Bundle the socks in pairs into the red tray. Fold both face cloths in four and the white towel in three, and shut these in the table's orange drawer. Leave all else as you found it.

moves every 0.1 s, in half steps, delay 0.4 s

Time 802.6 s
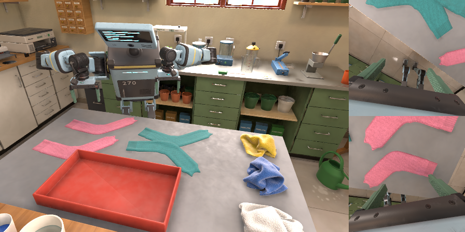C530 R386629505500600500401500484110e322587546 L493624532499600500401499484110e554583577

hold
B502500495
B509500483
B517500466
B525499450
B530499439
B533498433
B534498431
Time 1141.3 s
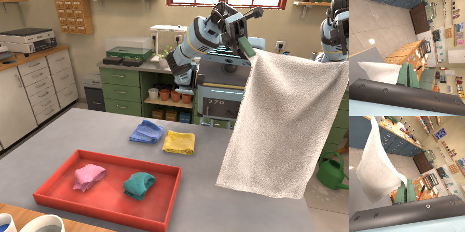C530 R554538396522538410466417456003e507568490 L613533381474551418439425473004e657564466

L500500500498500500500
hold
hold
hold
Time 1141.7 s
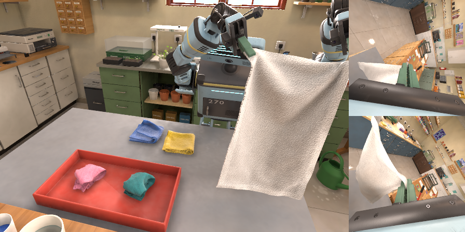C530 R553537396522538410466416457003e506568490 L613533381474550418439425473004e657564466

hold
hold
hold
hold
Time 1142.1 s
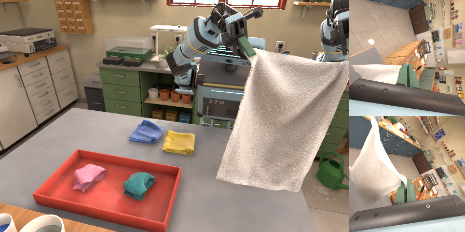C530 R554537396522538410466416457003e506568490 L613533381474550417439425474004e658564466

hold
hold
hold
hold
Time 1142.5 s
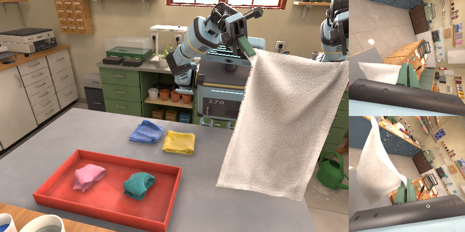C530 R554537396522538410466416457003e506568490 L613533381474550417440425474004e658564466

hold
hold
hold
hold
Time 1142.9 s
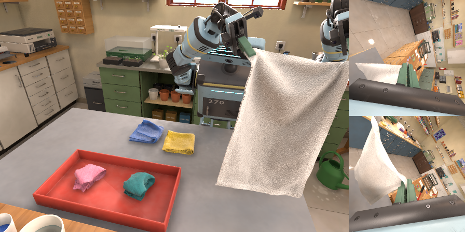C530 R553537396522538410466416457003e506568490 L613533381474550417440425474004e658564466

hold
hold
hold
hold
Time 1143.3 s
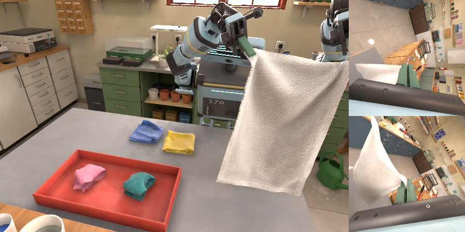C530 R553537396522538410466416457003e506568490 L613533381474550417440425474004e658564466

hold
hold
hold
hold
